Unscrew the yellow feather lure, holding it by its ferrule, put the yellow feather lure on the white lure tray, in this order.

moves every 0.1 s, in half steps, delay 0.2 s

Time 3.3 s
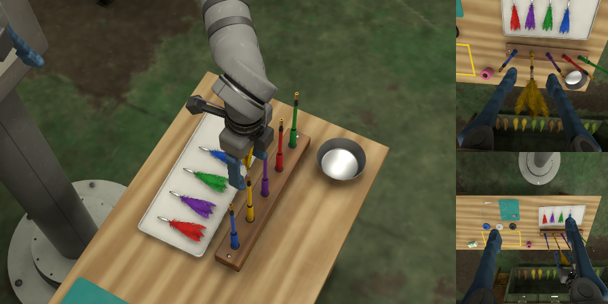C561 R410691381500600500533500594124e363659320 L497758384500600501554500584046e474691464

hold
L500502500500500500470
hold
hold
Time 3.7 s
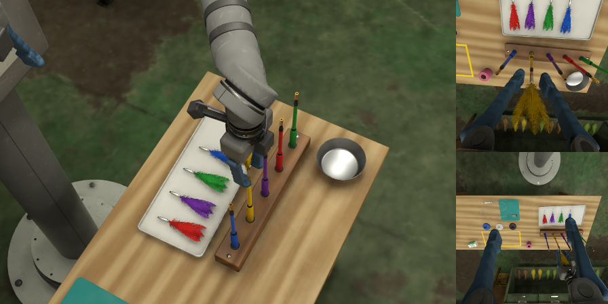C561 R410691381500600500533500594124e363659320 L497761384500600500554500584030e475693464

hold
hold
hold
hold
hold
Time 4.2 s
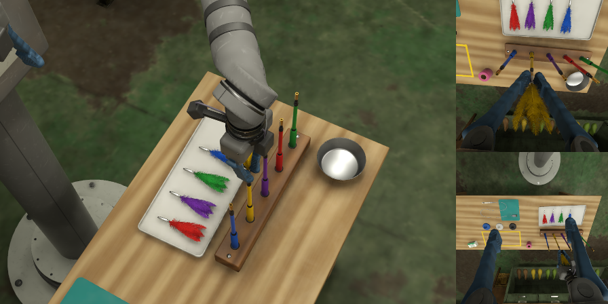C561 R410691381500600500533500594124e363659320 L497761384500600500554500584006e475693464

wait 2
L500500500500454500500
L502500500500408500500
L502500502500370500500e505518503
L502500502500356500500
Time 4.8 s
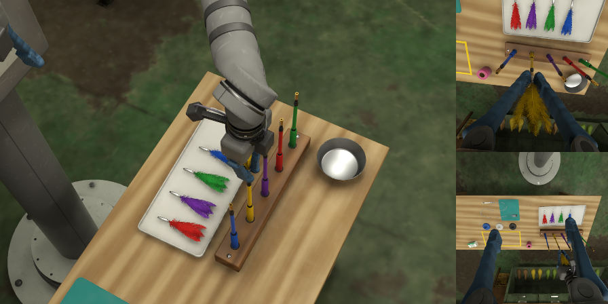C561 R410691381500600500533500594124e363659320 L497761384500600500545500589005e475693464

L502500502500352500500
L502500502500350498500
L500500502500348498500
L500500502500348498500
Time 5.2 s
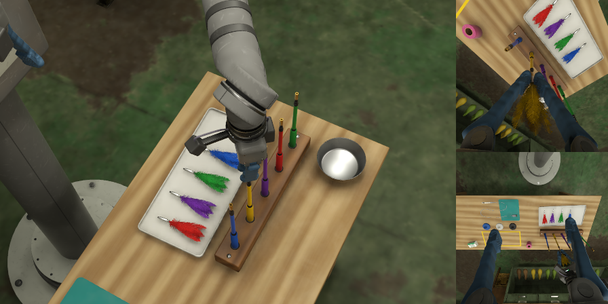C561 R410691381500600500533500594124e363659320 L497761384500600500469499595005e475695464

L500500502500348500500
L500500502500350500500e505522503
L500500502500350500500e505524503
L500500502500348500500e505524503
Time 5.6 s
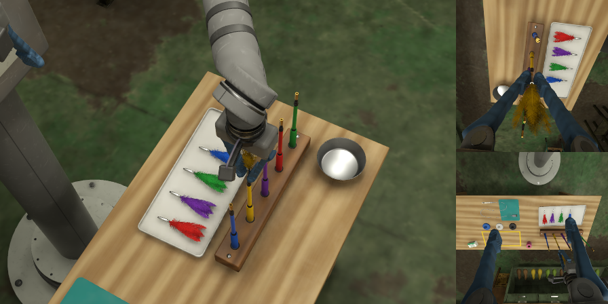C561 R410691381500600500533500594124e363659320 L497761384500600500409500541005e476697465

L500500502500348500500e505524503
L500500502500348500500
L500500502500350500500
L500500502500350500500
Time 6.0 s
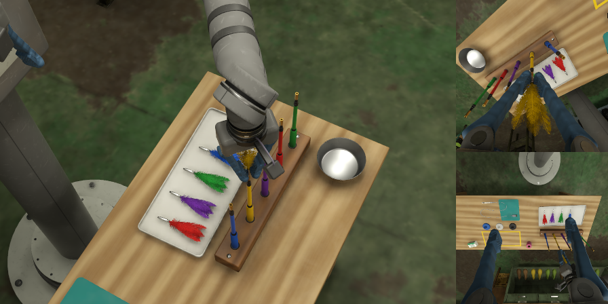C561 R410691381500600500533500594124e363659320 L497761384500600500408500460005e477701465

L500500502500348500500
L498500502500348500500
L498500502500348500500
L498500502500350500500e502530498
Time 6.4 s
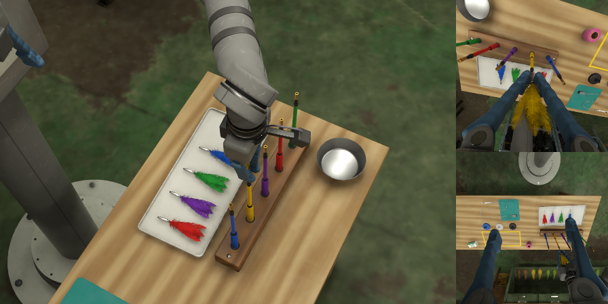C561 R410691381500600500533500594124e363659320 L497761384500600500468500405005e477704465

L498500502500350500500e501534496
L498500500500350500500
L498500500500348500500
L500500500500348500500
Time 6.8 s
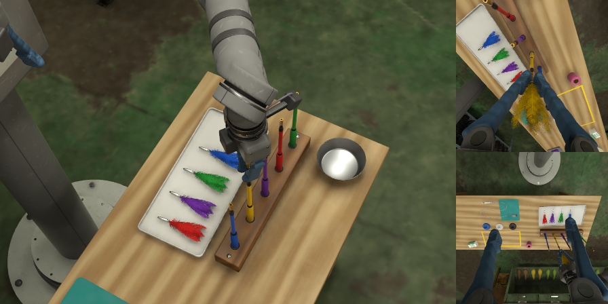C561 R410691380500600500533500594124e363659320 L497761384500600500549500413005e477709464

L500500500500348500500e499518496
L500500500500350500500e500506498
L500500500500350500500e500506500
L500500500500352500500
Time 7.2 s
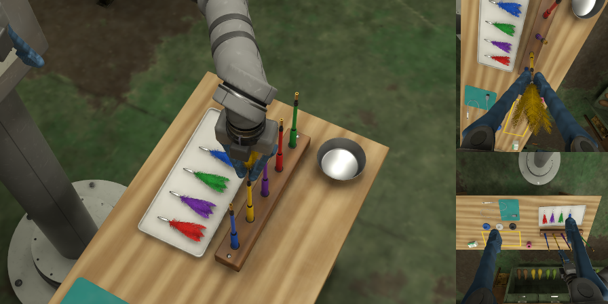C561 R410691381500600500533500594124e363659320 L497761384500600500598500478005e477713463

L500500500498364500500
L500500500498378500500
L500500500500396500529e496542489
L500500500500428500500e495540487
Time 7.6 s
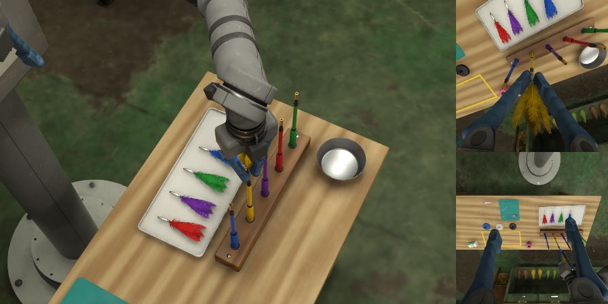C561 R410691381500600500533500594124e363659320 L497761384500600500584500554005e477715463

hold
hold
hold
L500500500
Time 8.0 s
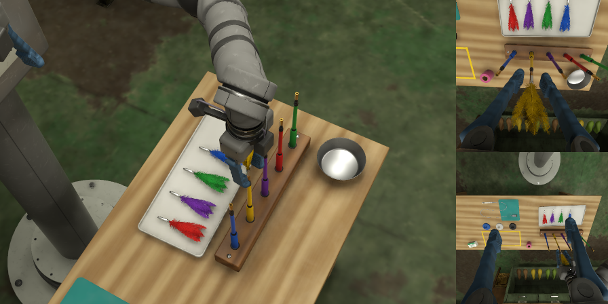C561 R410691381500600500533500594124e363659320 L497761384500600500557500582035e477720461

L500500500500510500500
L500500500500550500500e503480507
L500500500500596500500e504468511
L500500500500630500500
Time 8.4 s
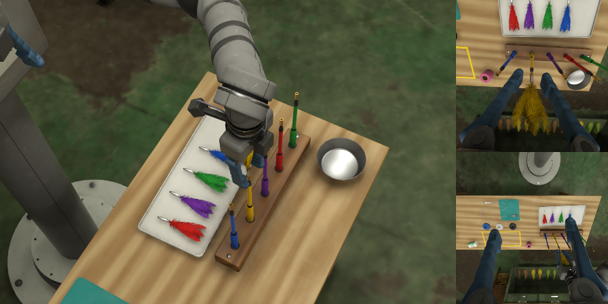C561 R410691381500600500533500594124e363659320 L497761384500600500557500582035e477721461

L500498500500644500500
L500500500500648500500
L500500500500650500500
L500500500500650500500
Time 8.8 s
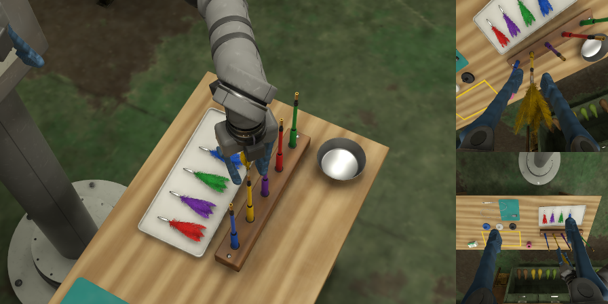C561 R410691381500600500533500594124e363659320 L497761384500600500597500526035e477716463

L500500500500650500500
L500498500500650500500
L500500500500650502500
L502498502500650500500e498476502
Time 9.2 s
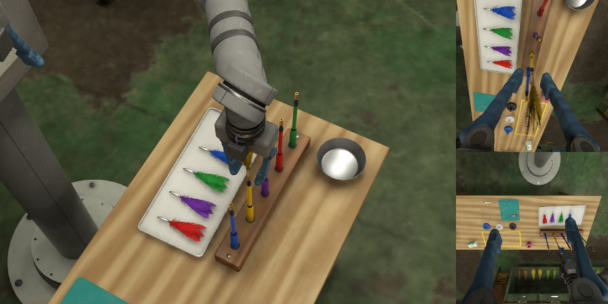C561 R410691381500600500533500594124e363659320 L497761384500600500584500446035e477710464

L502500502500650500500e498480502
L500500500500650500500
L500500500500652500500
L500500500500652500500
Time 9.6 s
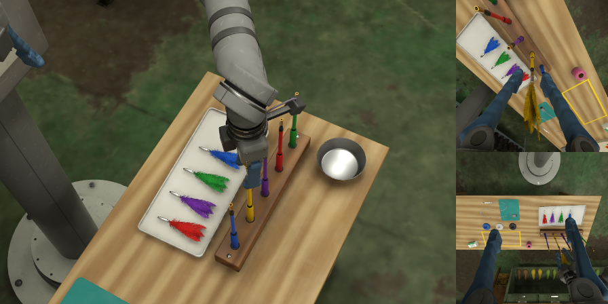C561 R410691381500600500533500594124e363659320 L497761384500600500517500401035e477706465

L500498500500652500500
L500500500500650500500
L500500500500650500500
L500500500500650500500
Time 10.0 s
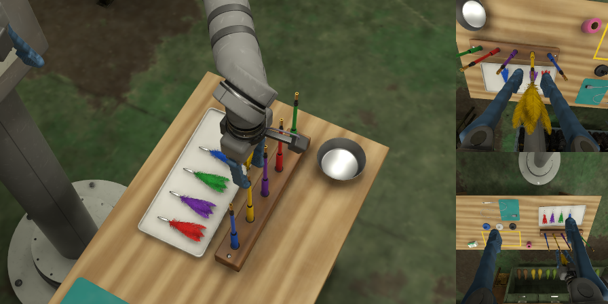C561 R410691381500600500533500594124e363659320 L497761384500600500438500422035e477702465

L500498500500650500500
L500500500500650502500
L500500500500652502500e498488500
L500500500500652500500e498490500
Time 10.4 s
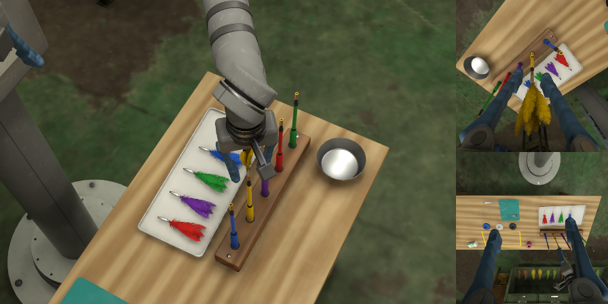C561 R410691381500600500533500594124e363659320 L497761384501600500400501493035e476698465

L500500500500652500500
L500500500500650500500
L500500500500650500500
L500500500500650500500
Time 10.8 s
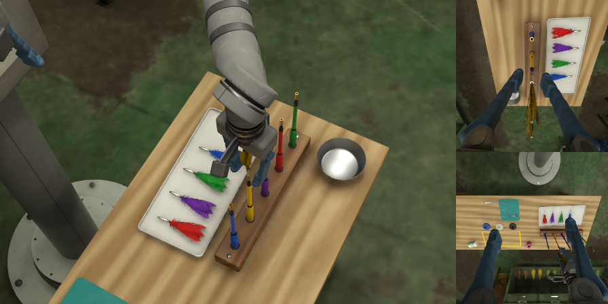C561 R410691381500600500533500594124e363659320 L497761384500600500428500570035e476696465

L500500500500650500500
L500500500500652500500
L500498498500640500500
L500500500500600500500
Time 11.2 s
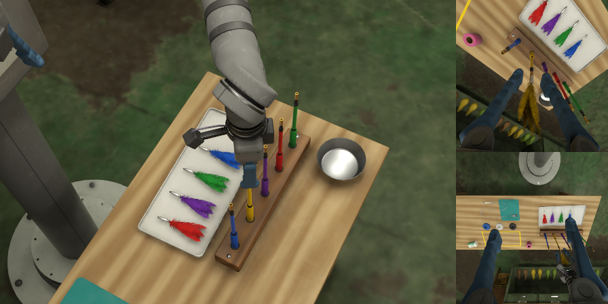C561 R410691381500600500533500594124e363659320 L497761384500600500503500600035e475693465

L500500500500556500500
hold
L500500500502506500465
hold
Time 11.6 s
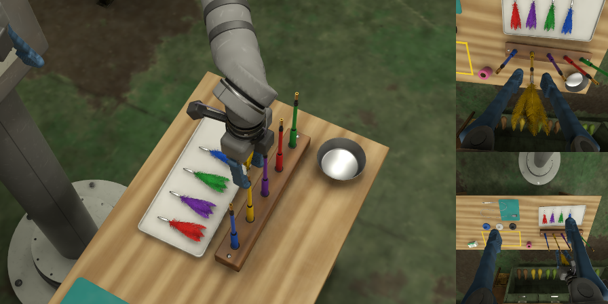C561 R410691381500600500533500594124e363659320 L497761384500600499553500585035e475692465

hold
L500500500500500500500
hold
hold
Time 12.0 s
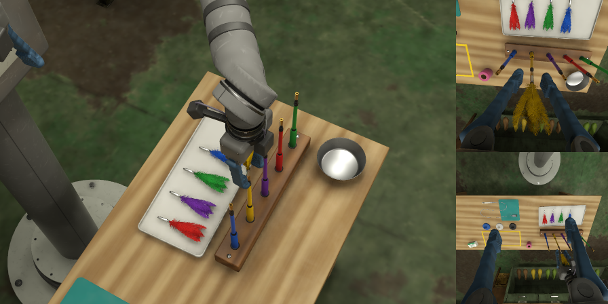C561 R410691381500600500533500594124e363659320 L497761384500600500554500584035e474691464

hold
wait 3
L500500500500454500500
L500500500500408500500
L500500500500370500500e505516503
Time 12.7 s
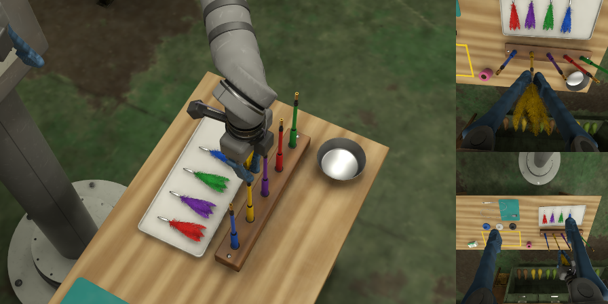C561 R410691381500600500533500594124e363659320 L497761384500600500555500584005e474691464

L500500500500356500500
L500500500498350500500
L500500500498350500500
L500500502500350500500
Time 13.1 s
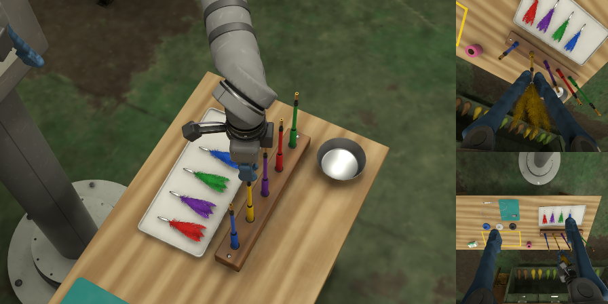C561 R410691381500600500533500594124e363659320 L497761384500600500500500600005e475693464

L500500502500350500500
L500500502500348500500
L500500502500348500500
L500500502500348500500e505522503
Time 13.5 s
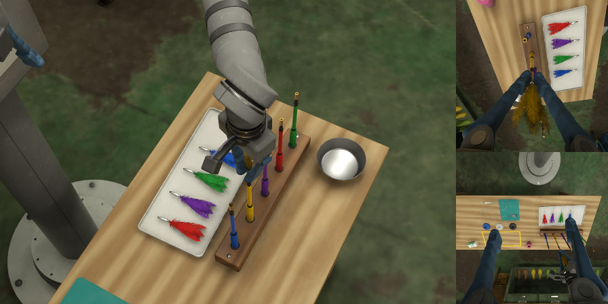C561 R410691380500600500533500594124e363659320 L497761384500600500426500567005e475695465

L500500502500348500500
L500500502500350500500
L500500502500350500500
L500500502500350500500
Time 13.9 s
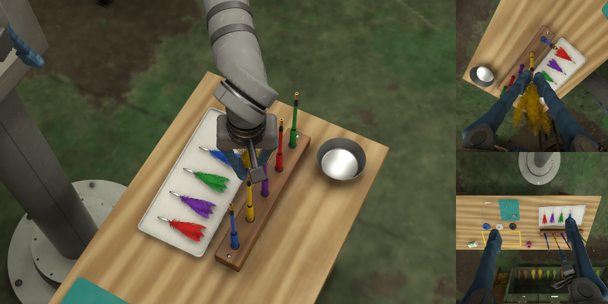C561 R410691380500600500533500594124e363659320 L497761384500600500400500500005e476698465

L500500502500348500500
L500500502500348500500
L500500502500348500500e504526499
L500500502500348500500e504528497
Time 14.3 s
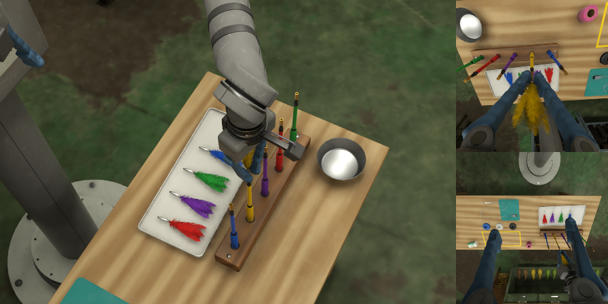C561 R410691381500600500533500594124e363659320 L497761384500600500440500420005e477701465

L500500500500350500500e504528497
L500500500500350500500e501528496
L500500500500350500500
L500500500500348500500
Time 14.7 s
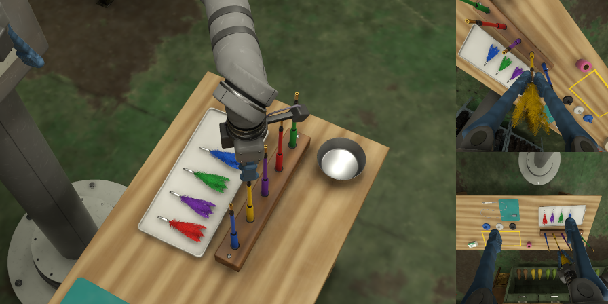C561 R410691381500600500533500594124e363659320 L497761384500600500520500402005e477705465

L500500500500348500500
L500500500500348500500
L500500500500350500500
L500500500498350500500
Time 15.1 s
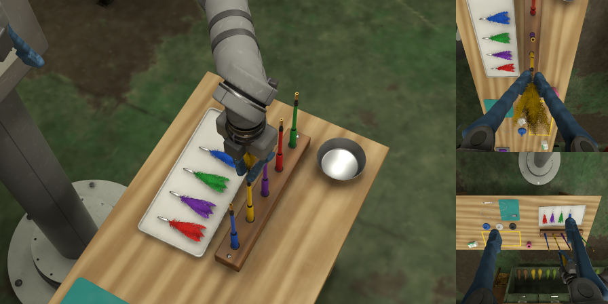C561 R410691381500600500533500594124e363659320 L497761384500600500586500449005e477709464

L500500500498352500500
L500500500498362500500e499534492
L500500500500376500500e496532491
L500500500500396500529e495542487
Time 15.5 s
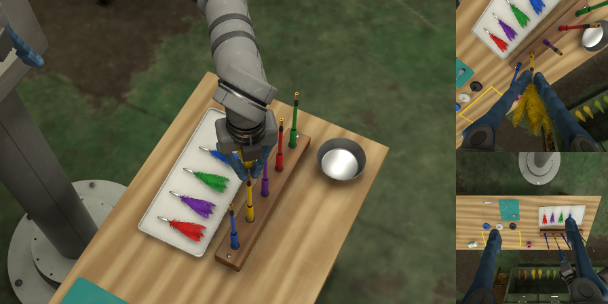C561 R410691381500600500533500594124e363659320 L497761384500600500596500529005e477714463

L500500500500430500500e496534489
hold
hold
hold
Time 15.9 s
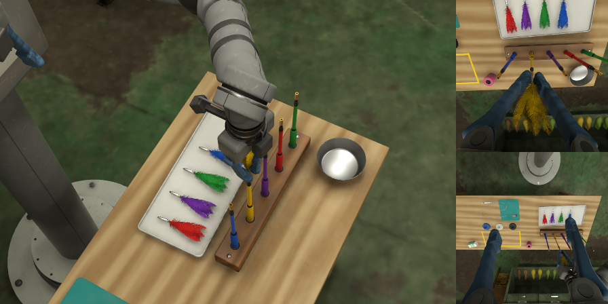C561 R410691381500600500533500594124e363659320 L497761384501600500562499579011e477719462

hold
L500500500500514500500
L500500500500554500500e503478507
L500500500500598500500
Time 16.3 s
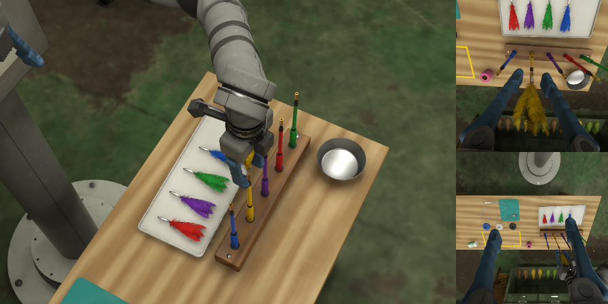C561 R410691381500600500533500594124e363659320 L497761384500600500557500582035e477721461

L500500500500630500500
L500498500500644502500
L500500500500648502500
L500500500500650502500
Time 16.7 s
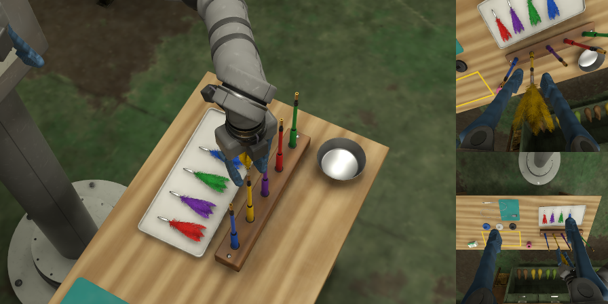C561 R410691381500600500533500594124e363659320 L497761384501600500590499543035e477717462

L500500500500650500500
L500500502498652500500
L500498500498652500500
L500500500500650500500
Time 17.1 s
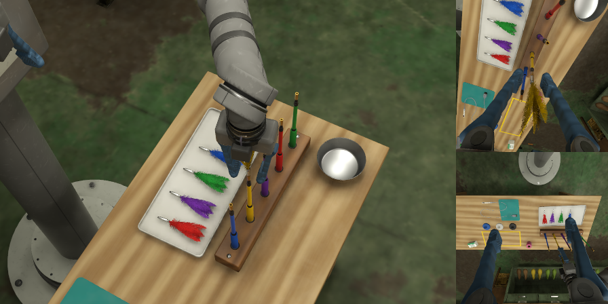C561 R410691381500600500533500594124e363659320 L497761384500600500593500463035e477711463

L500500500500650500500
L500500500500650500500e498478502
L500498500500650500500e498480502
L500498500500650500500
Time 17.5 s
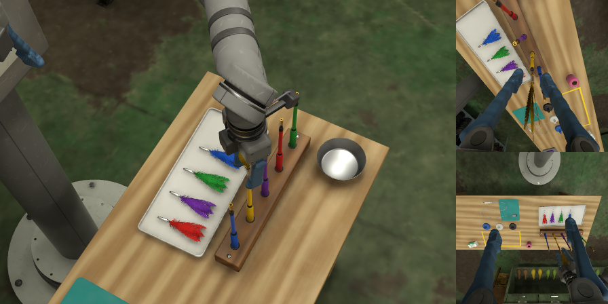C561 R410691381500600500533500594124e363659320 L497761384500600500535500406035e477706464

L500500500500652500500
L500500500500652500500
L500500500500652500500
L500500500500650500500
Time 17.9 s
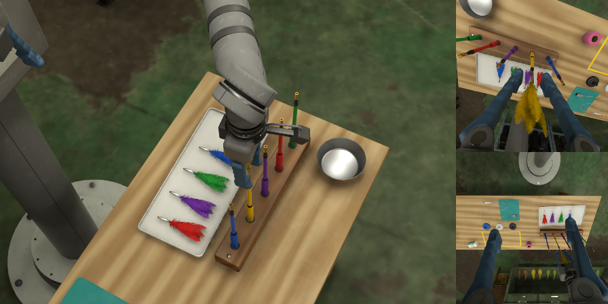C561 R410691381500600500533500594124e363659320 L497761384500600500454500411035e477703465

L500500500500650500500
L500500500500650502500
L500500500500650502500
L500500500500650500500e498488500
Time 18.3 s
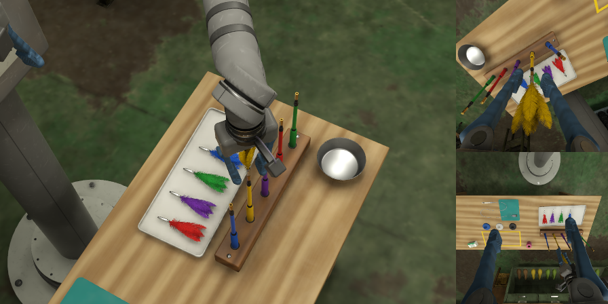C561 R410691381500600500533500594124e363659320 L497761384500600500403501475035e476699465

L500498500500652500500e498490502
L500500500500652500500
L500500500500652500500
L500500500500650500500
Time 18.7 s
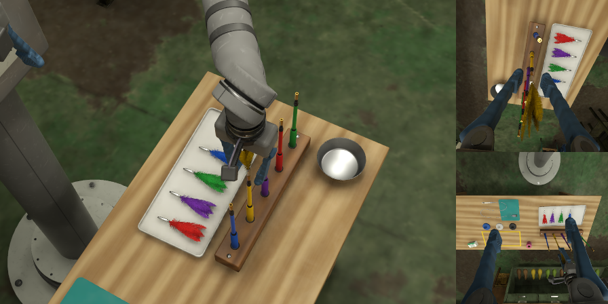C561 R410691381500600500533500594124e363659320 L497761384500600500416500555035e476696465

L500500500500650500500
L500500500500650500500
L500500500500652500500
L500498500500638500500
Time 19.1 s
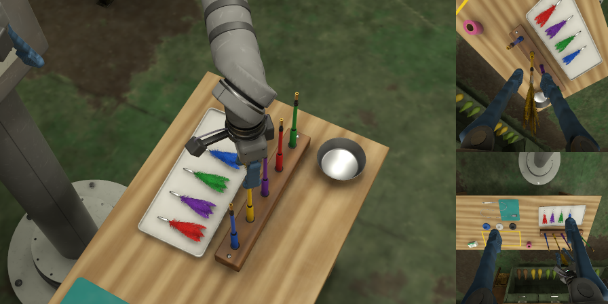C561 R410691381500600500533500594124e363659320 L497761384500600500474500597035e475694465

L500500500502596500500
L500500500
hold
L500500500500506500465
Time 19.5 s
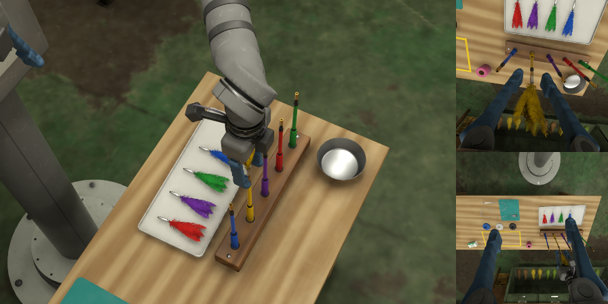C561 R410691381500600500533500594124e363659320 L497761384500600500551500586035e475692465

hold
L500500500
hold
hold
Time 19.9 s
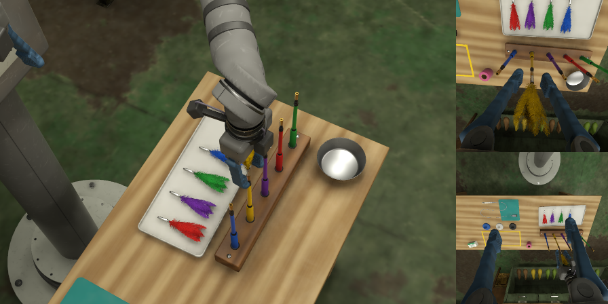C561 R410691381500600500533500594124e363659320 L497761384500600500555500584035e474691464

hold
hold
hold
L500500500500452500500
L500500500500406500500
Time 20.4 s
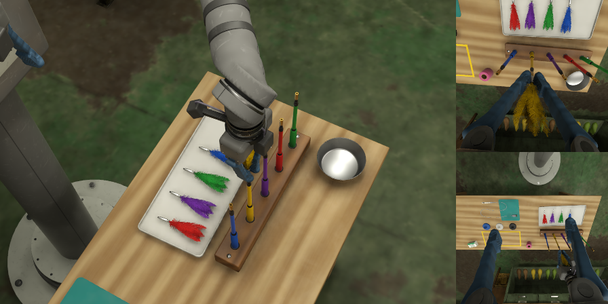C561 R410691381500600500533500594124e363659320 L497761384500600500555500584005e474691465

L500500500500370500500
L500500500500356500500e504518501
L500500500500352500500
L500500500498350500500
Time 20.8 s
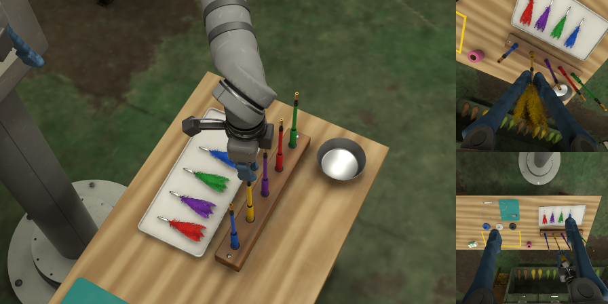C561 R410691381500600500533500594124e363659320 L497761384500600500510500600005e475692464

L500500502498350500500
L500500502498348500500
L500500502500348500500
L500500502500348500500
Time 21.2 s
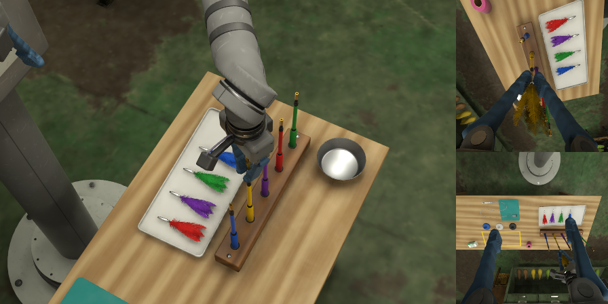C561 R410691381500600500533500594124e363659320 L497761384500600500433500575006e475695465

L500500502500350500500
L500500502500350500500
L500500502500350500500e504522501
L500500502500348500500e504524501
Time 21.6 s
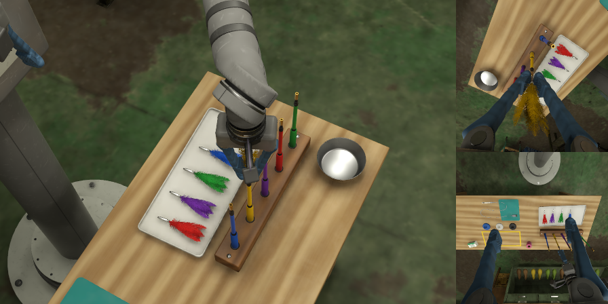C561 R410691381500600500533500594124e363659320 L497761384500600500400500501006e476697465

L500500502500348500500e504526501
L498500502500348500500
L498500502500348500500
L498500502500350500500
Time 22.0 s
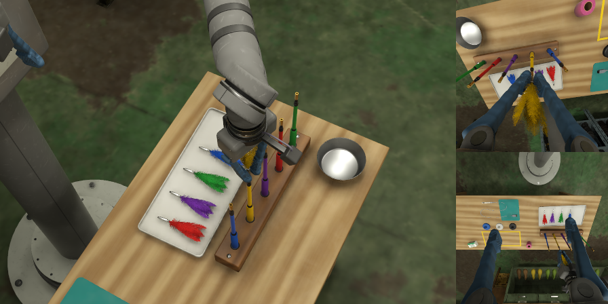C561 R410691381500600500533500594124e363659320 L497761384500600500433500426006e477700465

L498500502500350500500
L498500500500350500500
L498500500500348500500
L498500500500348500500
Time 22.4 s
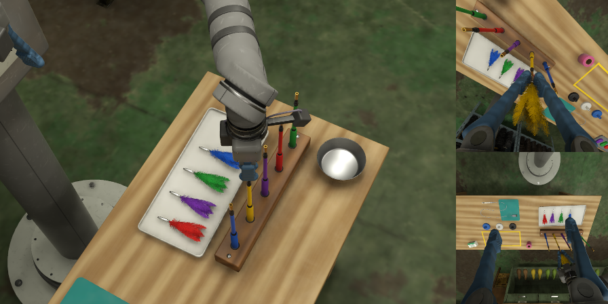C561 R410691381500600500533500594124e363659320 L498761384500600500499500400006e477704465

L498500500500348500500e501532496
L498500500500350500500e501534496
L500500500498350500500
L500500500498350500500
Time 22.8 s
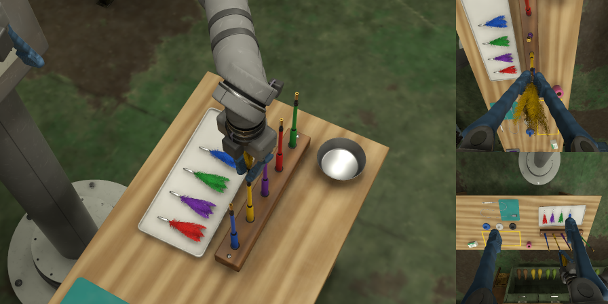C561 R410691381500600500533500594124e363659320 L497761384501600500574500432006e477708464

L500500500498350500500
L500500500500350500500
L500500500500362500500
L500500500500374500500
